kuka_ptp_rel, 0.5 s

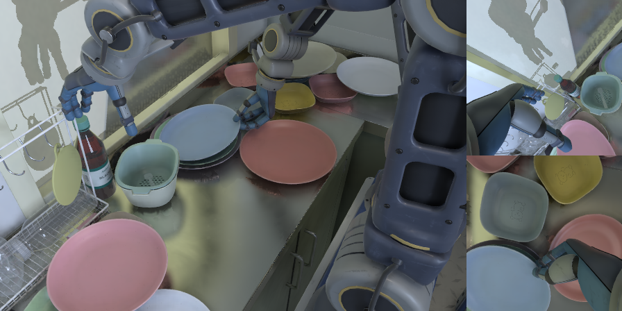R joints 43 25 27 129 14 20 103, 613 -197 57, 58 58 -57, -41 -40 -82, 0, tips 12 32 105, 17 43 106, 3 43 105, -11 40 102. L joints 3 -4 -3 116 7 31 -11, 628 159 285, 0 0 -100, -100 0 0, 81, tips 13 10 103, 18 -89 104, 3 -89 105, -11 -90 102. Torso joints 481. Camera 204 473 654, 40 -62 -67, -85 -53 -1

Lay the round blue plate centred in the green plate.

R: PTP_REL {A1 -6.93, A2 0.29, A3 -5.77, A4 -1.23, A5 -4.39, A6 1.34, A7 5.72}
R: GRIP(16.3)
R: SET_thumb({thumb_x -1.4, thumb_y -24.4, thumb_z 4.5})
R: SET_index({index_x 0.8, index_y 23.2, index_z 3.0})
R: SET_middle({middle_x -0.2, middle_y 12.2, middle_z 1.0})
R: SET_ring({ring_x -0.3, ring_y 13.1, ring_z 0.4})
